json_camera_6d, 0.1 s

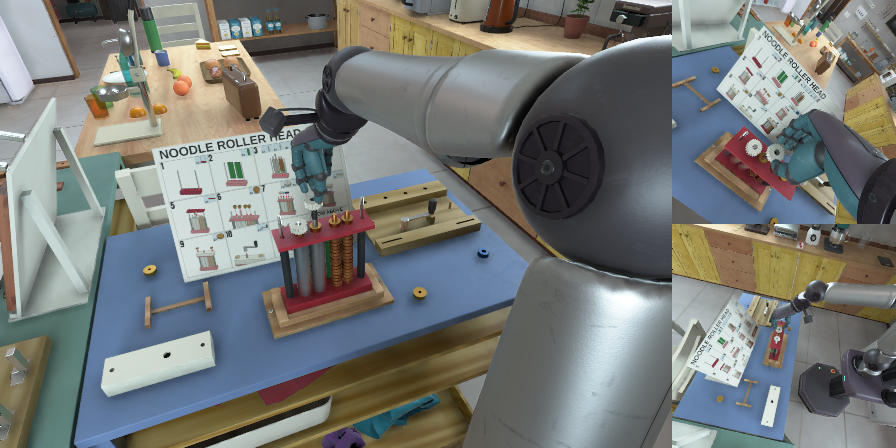R -39 -57 669, 3 80 60, -49 -51 71, 25, tips 15 26 124, 21 67 126, 4 66 126, -13 67 122, -27 70 110. Base. Camera 645, -3 -79 -61
{"arm": {"position": [-0.039, -0.057, 0.669], "rotation": [-0.870, 0.313, -0.381, -0.493, -0.507, 0.707], "gripper": 0.025, "thumb": [0.015, 0.026, 0.124], "index": [0.021, 0.067, 0.126], "middle": [0.004, 0.066, 0.126], "ring": [-0.013, 0.067, 0.122], "little": [-0.027, 0.070, 0.110]}, "base": [0.000, 0.000, 0.000]}

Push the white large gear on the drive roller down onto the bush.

{"arm": {"position": [-0.039, -0.056, 0.671], "rotation": [-0.870, 0.313, -0.381, -0.493, -0.507, 0.707], "gripper": 0.018, "thumb": [0.015, 0.032, 0.124], "index": [0.021, 0.063, 0.125], "middle": [0.004, 0.063, 0.125], "ring": [-0.013, 0.061, 0.122], "little": [-0.027, 0.064, 0.109]}, "base": [0.000, 0.000, 0.000]}
